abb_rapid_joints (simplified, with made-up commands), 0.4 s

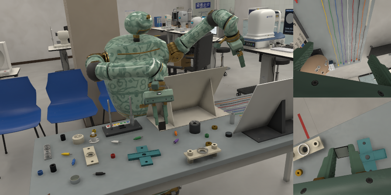R joints 108 15 -89 63 -139 98 30, 712 -125 172, 42 -9 -90, -21 -98 0, 25. L joints 156 38 -139 86 160 -134 144, 504 398 314, -16 45 -88, -90 29 31, 110. Torso joints 231. Base. Camera 1546 -477 603, -89 32 -34, 36 93 -7
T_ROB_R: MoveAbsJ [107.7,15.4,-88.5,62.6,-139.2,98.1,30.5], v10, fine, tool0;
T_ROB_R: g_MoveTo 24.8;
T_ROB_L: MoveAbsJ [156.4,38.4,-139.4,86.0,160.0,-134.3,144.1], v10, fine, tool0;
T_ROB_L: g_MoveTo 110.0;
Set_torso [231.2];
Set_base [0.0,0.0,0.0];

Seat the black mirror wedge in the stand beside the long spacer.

T_ROB_R: MoveAbsJ [107.8,15.5,-88.5,62.7,-139.2,98.1,30.5], v200, fine, tool0;
T_ROB_R: g_MoveTo 0.0;
T_ROB_L: MoveAbsJ [156.4,38.3,-139.4,86.0,160.0,-134.3,144.2], v50, fine, tool0;
Set_base [-35.8,81.0,-8.6];
